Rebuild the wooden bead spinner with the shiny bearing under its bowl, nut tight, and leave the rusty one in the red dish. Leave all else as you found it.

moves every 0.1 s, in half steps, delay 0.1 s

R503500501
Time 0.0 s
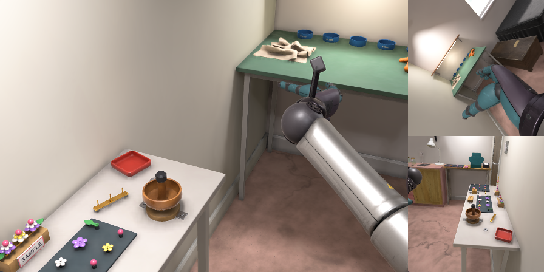C530 R559604484474513596596517524096t515488623i521606624m504606625r487607622l472604602e581614349

hold
Ri501500500r500489501l500498501
Ri502500500m501500500r500458494l502476507
Ri502500500m502500500r502437467l506446496
Rm502500500r503450448l507440468
Rl505463455
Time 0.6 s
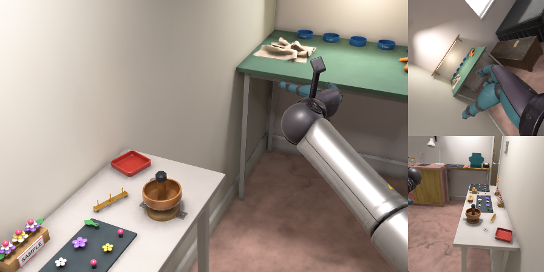C530 R560604484474513596596517523096t515488623i523605624m505606625r487576620l473588608e581614349

Rr501497480l501490465
Rl500500486
Rt500501500i500499500m500499500r500501495l500501494
R495500498496498497500t500512501i500485501m500488500
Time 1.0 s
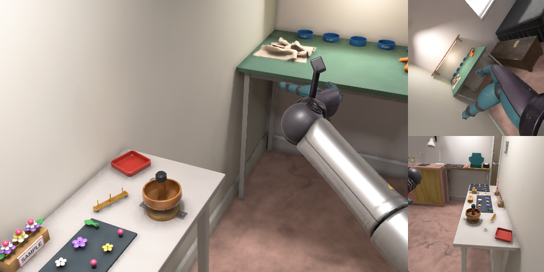C530 R560604484474513596596517523096t515488623i523606624m506606625r490539570l478538563e581614349

R481502490493492492500
R462506480490486485500t500514501i501487500m500488500
R446508468484480479500t500512500i501489500m500488500
R434510463481476474500t500513500i500488500m500488500
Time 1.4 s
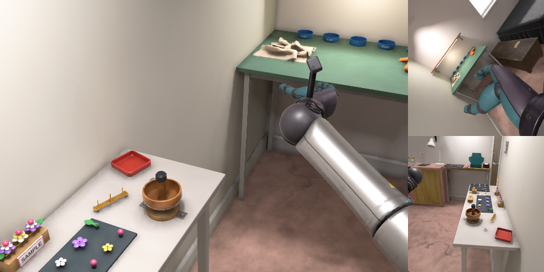C530 R556604482471517594595514527076t515501624i523590625m506594625r490540566l479539560e582612348

R430510461479474470500t500512500i500488500m500488500
R428510460479474470500t500511500i500495500m500488500
R428510460479474470500t500504500i500495500m500495500
R425510459477474471500t500502500m500495500
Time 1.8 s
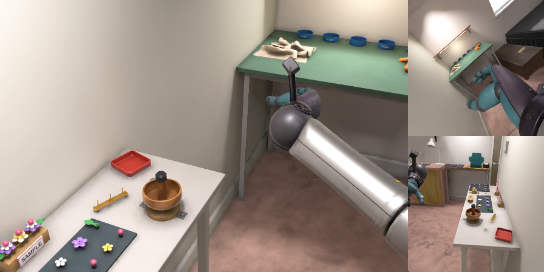C530 R544607475462533586592502539047t515516625i524577625m506578625r490540566l479539560e585603345

R425510459477474471500t500503500i500497500
R428510460477474471500t500509499i500496500m500495499r500500499l500500499
R429510462479474470500t500501500i500499500m500499500r499500500l501500500
R432510464479472470500t500499500r499500500
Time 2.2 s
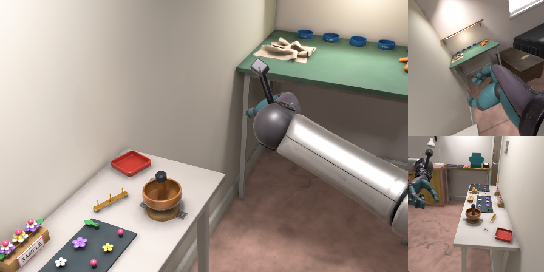C530 R530610467457551575584492553037t515521624i524573625m506573625r490540566l478539559e585592344

R433510466477472471500r500500501
R434508468477472471500i500501500
R437508468477474471500
R437508468479474470500
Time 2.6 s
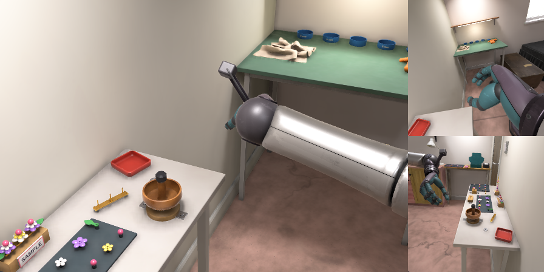C530 R518612460457568560572486568038t515520624i524573625m506573625r490540567l479539560e584581346

R440508469479474470500
R441508471477474471500r500500499
R442508473477474471500
R444506474477474471500
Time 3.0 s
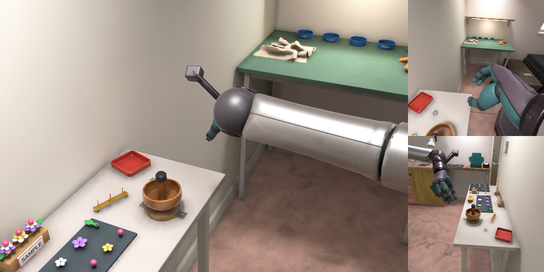C530 R507614453463582544558484580038t515520624i524573625m506573625r490540566l479539560e580570351

R444506474477474471500
R444506474477474471500
R445508475477472471500
R446508477477472471500
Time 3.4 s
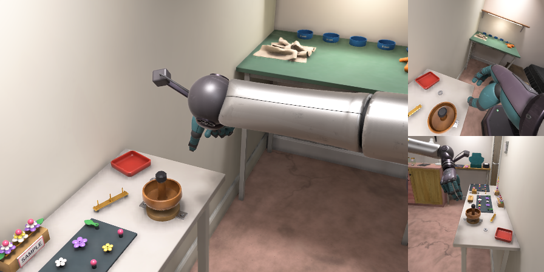C530 R497616448473592527542486590038t515520624i524573625m506573625r490540566l479539560e575562359

R448508476477474471500
R448508476478474473500
R448506476478474473500
R454506479482478476500
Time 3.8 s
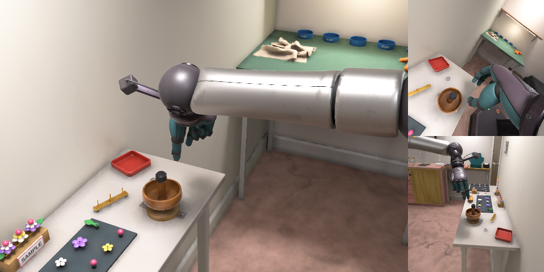C530 R488618442487599511525493597038t515520624i524573625m506573625r490540566l479539560e568557369

R466504484485482481500
R479504491491488487500
R491500496
hold
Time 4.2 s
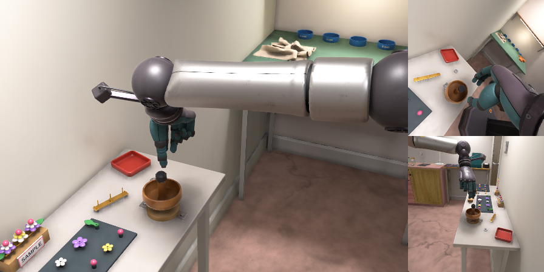C530 R482619439499600501513499599038t515520624i524573625m506573625r490540566l479539560e563556376

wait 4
R504498503
R505498504
hold
R504498503
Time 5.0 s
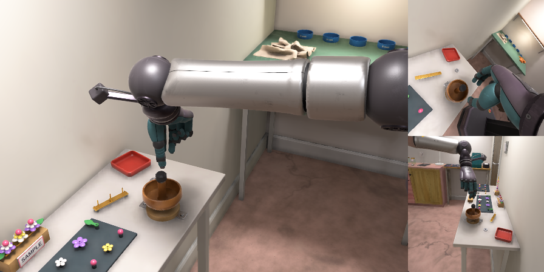C530 R481619438500600500512500599038t515520624i524573625m506573625r490540566l479539560e562556377

hold
hold
R501500502498538501500
R499500503498576501500
R498504505498602501500
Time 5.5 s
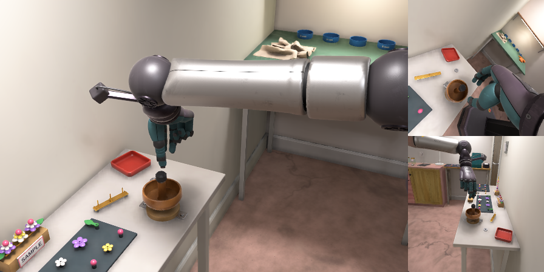C530 R481619438500600500517500599038t515520624i524573625m506573625r490540566l479539560e561557377

R498504505500604500500
R503502505499574498500
R505500504499540498500
R505498502
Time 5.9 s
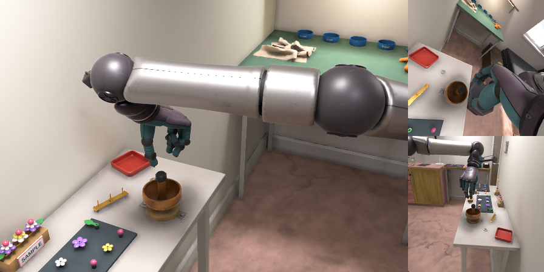C530 R480620439499600500567500574038t515520624i524573625m506573625r490540566l479539560e549567392

hold
R503498501
R502502504
R498514505t501509499i500496499m500496499l500500499
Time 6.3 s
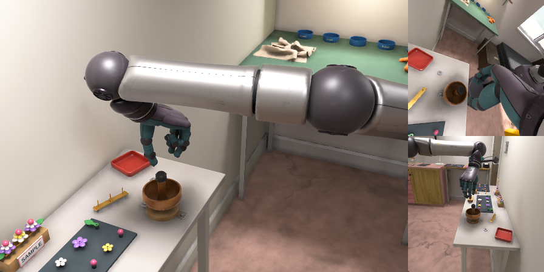C530 R481620439500600500572500570038t515520624i524573625m506573625r490540566l479539560e548568394

R494528510t500504500i500497500m500497500l499500500
R492540514t501511498i499494499m500494498r500500499l500500499
R491546516t499499500i500501500m501500500r500500501l500500501
R492546514t499497501i500501501m500501501r500500501l501500500
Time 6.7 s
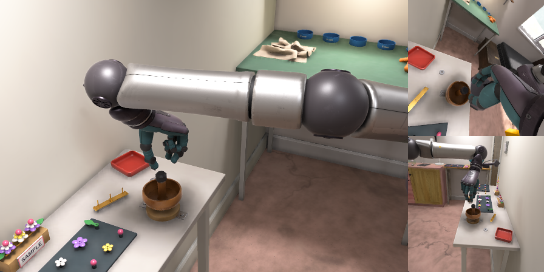C530 R480625440500600500572500570025t516528623i523568625m506568624r490540565l478539559e547570395

R492542511i500502501m500502501
R497538506
R500530504
R503518501
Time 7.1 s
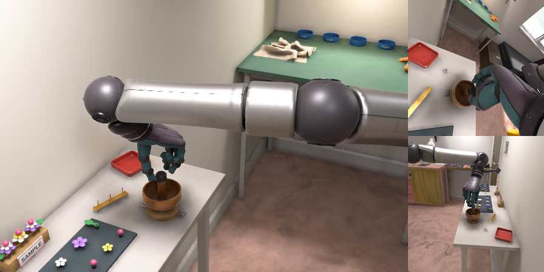C530 R478633442500600500572500570032t515523625i523571626m506570625r490540566l479539559e545575397

R503508501
hold
hold
hold
R504500503t500507500i500494500m500495500
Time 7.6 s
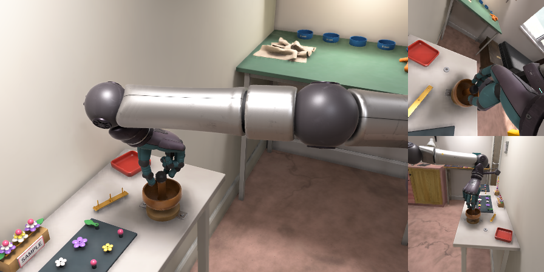C530 R478634442500600500572500570032t515523625i523571626m506570625r490540566l479539559e545576397

R505500504
R505500504t500507500i500494500m500495500
Rt500506500i500494500m500495500
Rt500501499i500494499m500495500
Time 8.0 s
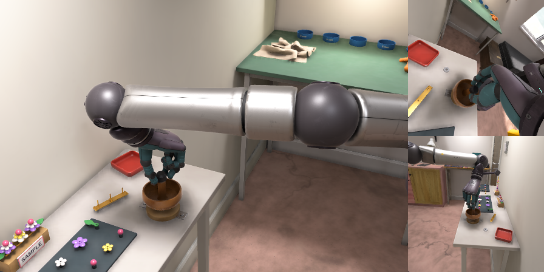C530 R478635442500600500572500570021t515529625i523564626m506565625r490540566l479539559e545575397

Ri500498499m500495500
Rt501510498i500496499m500498499r500500499
R503500501500496500500t502520495i499493498m500496497r500500497l500500498
R503500501500476500500t503526492i498490497m500492496e512496468
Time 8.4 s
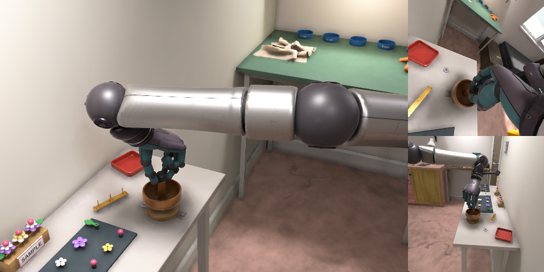C530 R478635442500600500572500570018t515529625i524562626m506562625r490540566l479539559e545575397

R504498503500454500500t502521493i498491497m500493497r500500497l501500497
R504498503500438500500t502522493i498490497m499492497r500500497
R502498504500432500500t501523492i499489496r500500497l501501498
R502498504501430502500t499525491i499487496m500491496r500500497l500500498
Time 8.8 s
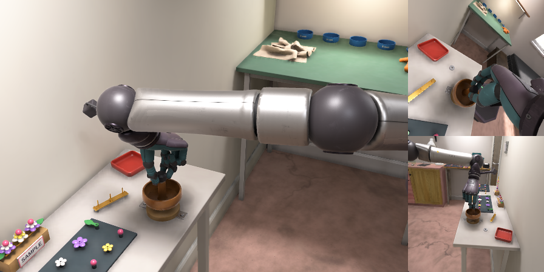C530 R478635442500600499550501586016t518531625i523562626m506561625r490540562l479539556e549573389

R502498504501430502500t498526490i498486495r500500497l500500498
R501498502503430501500t496526490l500500498e542464452
R499498503503430501500t494526490m500493497r500501497l500501498
R499498503501430502500
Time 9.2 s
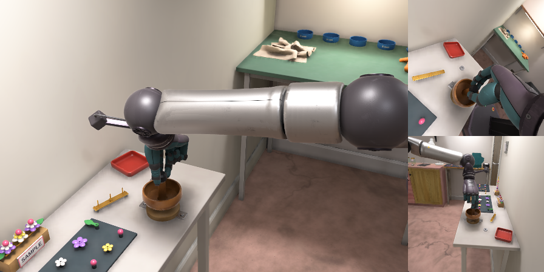C530 R479635442500600499511501599015t521531625i523562626m506560624r490540559l479540553e556565379

R499498503501434502500
R501498502501454502500t496526490r499501499l500501499
hold
hold
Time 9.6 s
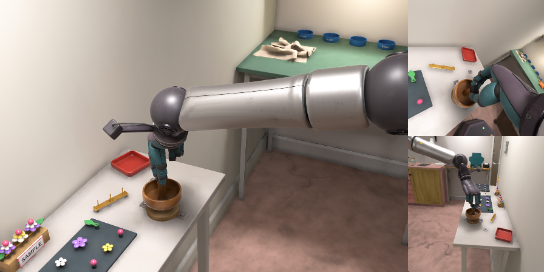C530 R478635442500600500476500597016t513531625i523561625m506562625r490541557l478541552e562557376

Rt502525491i498488496m500489495r500502499l500501499
hold
Rt502519494i499491497m500491497r500501500
Rt500507498i500497499m500497499r500499500l500499500
Rt500499500i500501500m500501500l500499501
Rt500497500i499504500m500503500r500499500
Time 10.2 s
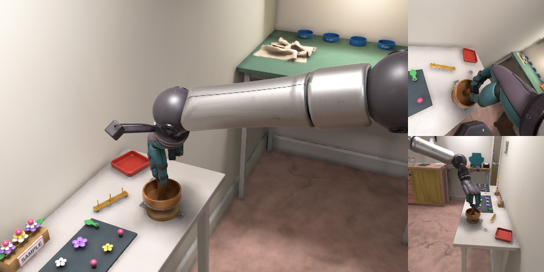C530 R478635442500600500475500597016t513531625i524561625m507563625r490542556l478542551e563556376

Rt499496500i499505500m499505500
Rt501493499i500508500m500508500r500499502l501498502
Rt502495499i500505500m500504500r500499506l501498503
Rt502498500r500499505l501499505
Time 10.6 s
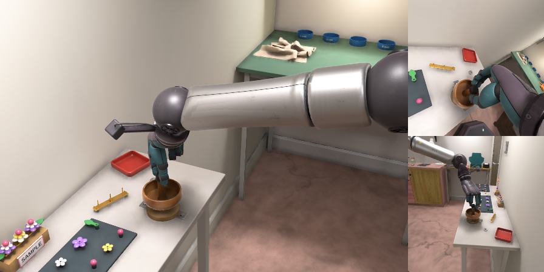C530 R478635442500600500475500597027t512525625i523567625m506568625r490541557l478541552e563557376

R503500505l501500504
R511498517500506500500r500500502l500500503
R519498531500514500500t501501500r500500502
R520498537500520500500r500500502l500500502
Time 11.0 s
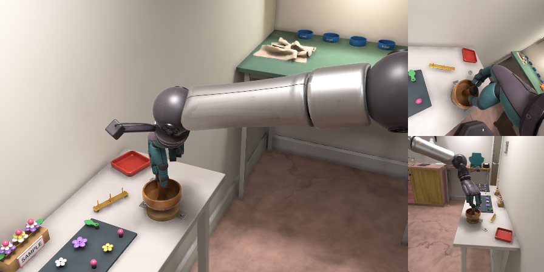C530 R478635443500600500476500597032t514523625i523570625m506570625r490540562l479539557e563557376

R518498536500522500500r500500502
R510498535500522500500r500500502
R500498534500522500500t500507499r500500502
R490498531500522500500t502508499
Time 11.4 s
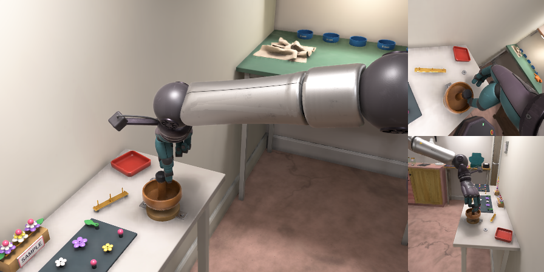C530 R481635448500600500488500599036t514518625i523570625m506570625r490540565l478539559e561558378

R478498521500522500500t503508499
R473498508500522500500t505507499
R472500495498522501500
R481500483498522501500t504500500
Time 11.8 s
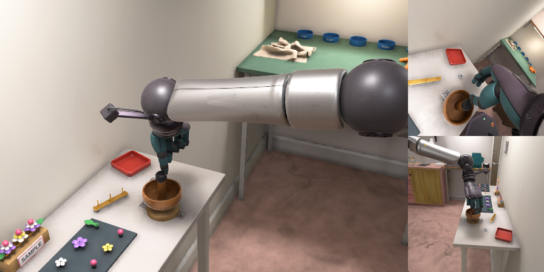C530 R478634452500600500501500600027t514528623i523570625m506570625r490540566l478539559e556562382

R491498475500522500500t502498501
R500498470500520500500t501496501
R509500470500520500500t499494501
R519500472500520500500t497492502
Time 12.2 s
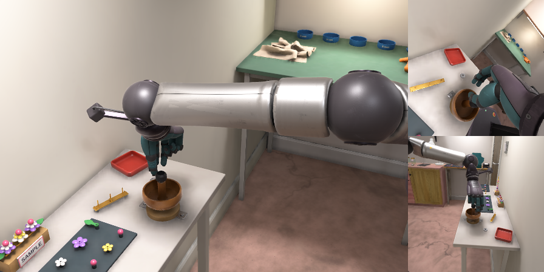C530 R476634449500600500514500599024t519531623i523570625m506570625r490540566l478539559e554566383

R526500477500522500500t495491502
R533498486499522498500t493492501
R538500498499522498500t491495500
R537500509499522498500t491498500
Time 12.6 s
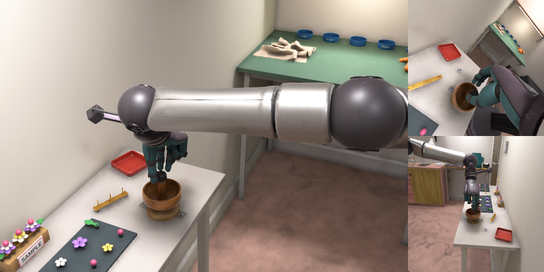C530 R479634444500600500527500596033t520522625i523570625m506570625r490540566l478539559e554567381

R533500518500522500500t492501499e497508499
R525498525500522500500t495504499
R516498530500520500500t498505499
R503498530500520500500t503504500
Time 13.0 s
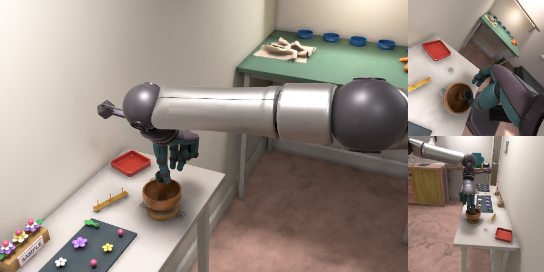C530 R484634446500600500538500592036t511519625i523570625m506570625r490540566l478539559e554568381

R493498529500522500500t505504500
R482498521500522500500t507504500
R474500512500522500500t509502500
R473502497498522501500t508499501
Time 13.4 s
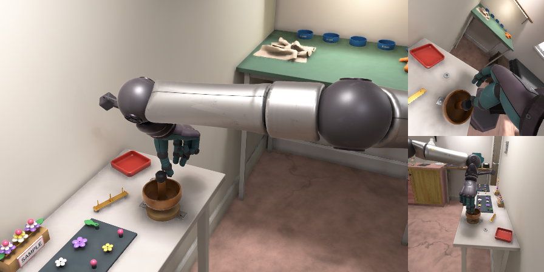C530 R484634451500600500551500586028t510527624i523570625m506570625r490540566l478539559e551570387

R475502484498522501500t505496501
R484500475500522500500t502495501
R493498470500520500500t500495501
R499498464500520500500t498496501
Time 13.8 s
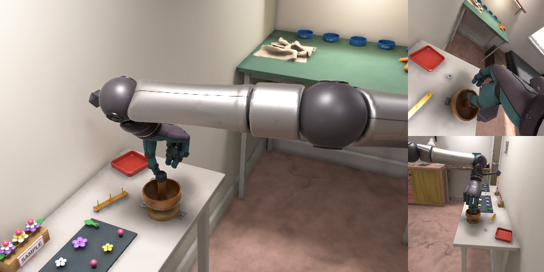C530 R479635449500600500562500578028t519526624i523570625m506570625r490540566l478539559e547574394

R499498462498520501500t496495501
R501498470t495495500
R501498486t495497500
R504498498500502500500t498501500
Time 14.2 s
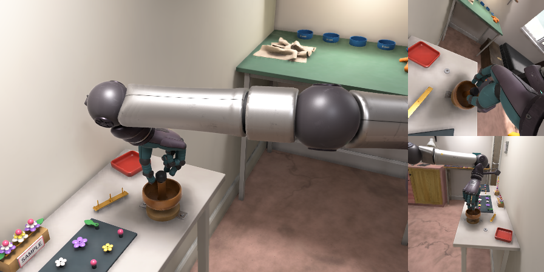C530 R478634443500600500571500571033t517522625i523570625m506570625r490540566l478539559e545576396

Rt499502500
hold
R504498503t500502500
R518500504
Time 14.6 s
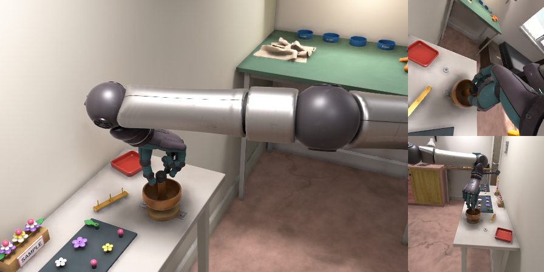C530 R478634442500600500571500570032t515523625i523570625m506570625r490540566l478539559e545576396

R533500507
R542500509
R539498513t499502499
R533498523
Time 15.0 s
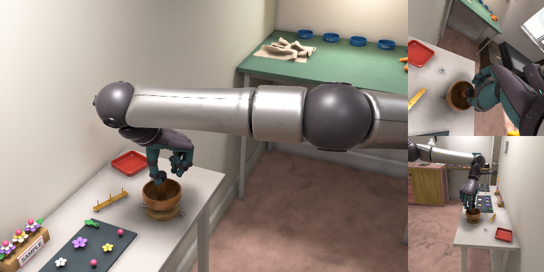C530 R483634442500600500571500570036t515519625i523570625m506570625r490540566l478539559e548573391

R526500531t500508498
R513500536t502509499
R501498538t504509499
R484498534t506507499
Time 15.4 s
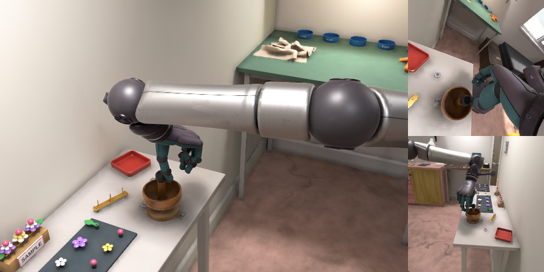C530 R487635447500600500571500570031t510523624i523570625m506570625r490540566l478539559e549571389

R472498524t507503500
R467500507t504499500
R471500493t501497501
R479498482t499496501
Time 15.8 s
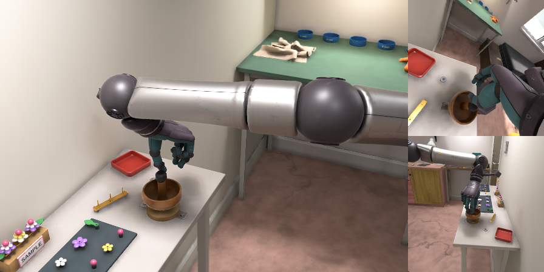C530 R482634450500600500571500570026t517529623i523570625m506570625r490540566l478539559e546573395

R486498475t498495501
R497498470t497494501
R507500467t495493501
R518500470t494493501e509498467
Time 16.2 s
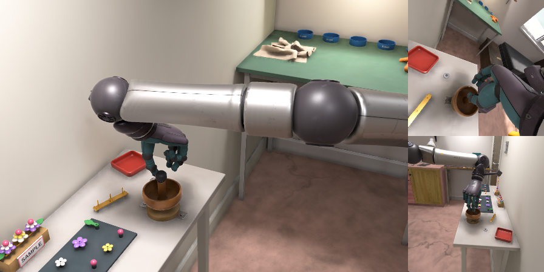C530 R479634447500600500572500570027t521527624i523570625m506570625r490540566l478539559e545575397

R528500476t490494501
R536500491t488498500
R537500505t490503499
R531500519t494505499
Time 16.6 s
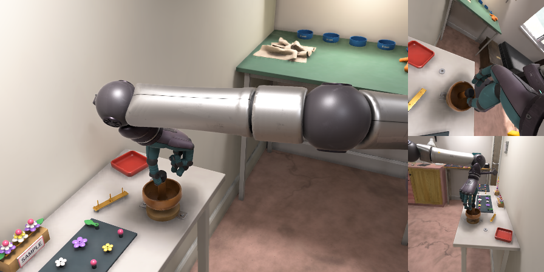C530 R483634443500600500571500570037t513518625i523570625m506570625r490540566l478539559e548574391

R524498528t499505499
R511498533t504504500
R499498535t506503500
R486498533t507504500
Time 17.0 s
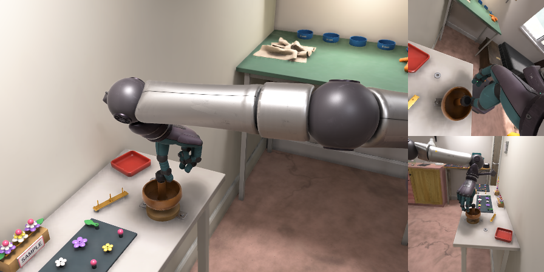C530 R486634447500600500571500570033t509521624i523570625m506570625r490540566l478539559e549571389

R472500524t509502500
R462502514t509499501
R455502502t506497501
R465498485t502497501
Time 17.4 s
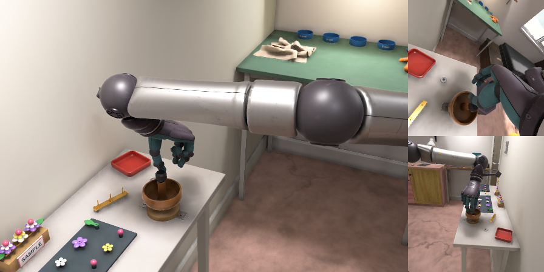C530 R483634451500600500571500570027t517527624i523570625m506570625r490540566l478539559e546574395

R476498470t498498500
R495498457t497499500
R508498457t497499500
R513498470
